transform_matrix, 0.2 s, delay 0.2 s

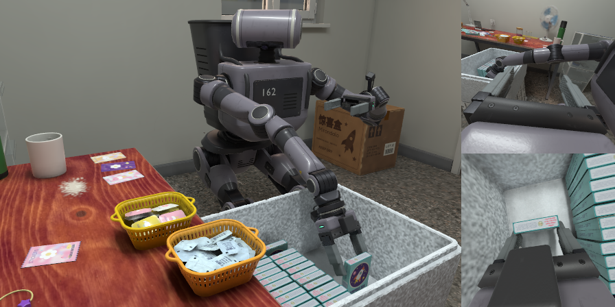R 730 -189 513, 58 3 -81, 4 -100 -1, 73. L 385 74 803, 13 -99 -7, -99 -12 -4, 94. Camera 1220 -797 1051, -82 46 -33, 48 88 1
right matrix: 0.812 0.038 0.583 0.730 0.026 -0.999 0.029 -0.189 0.584 -0.009 -0.812 0.513; gripper: 0.073
left matrix: -0.029 -0.992 0.126 0.385 -0.073 -0.124 -0.990 0.074 0.997 -0.038 -0.069 0.803; gripper: 0.094

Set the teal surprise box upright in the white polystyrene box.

right matrix: 0.811 0.038 0.584 0.731 0.025 -0.999 0.030 -0.188 0.584 -0.009 -0.812 0.501; gripper: 0.068
left matrix: -0.028 -0.992 0.126 0.385 -0.074 -0.124 -0.990 0.073 0.997 -0.037 -0.070 0.791
